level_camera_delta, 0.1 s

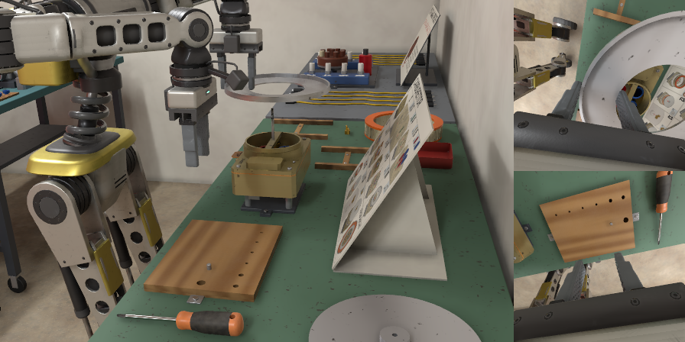R -112 318 920, -1 100 0, -23 0 -97, 46. L -54 282 1296, -1 100 1, 97 1 -22, 54. Base. Camera 529, -1 36 93, 100 4 0

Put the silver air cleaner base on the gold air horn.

R500500500500500500500 L491504451499500499484 B500500500
